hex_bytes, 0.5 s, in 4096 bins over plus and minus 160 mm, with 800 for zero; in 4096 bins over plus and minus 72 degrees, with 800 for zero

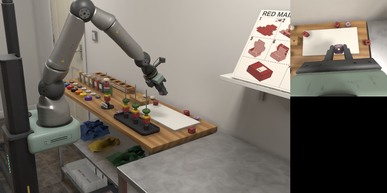R 92 476 1529, 47 81 35, 60 0 -80, 30. Base. Camera 1532, 0 31 95, 100 0 0

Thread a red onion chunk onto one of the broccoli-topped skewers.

6A98D436E7F27F9812BEC800800800
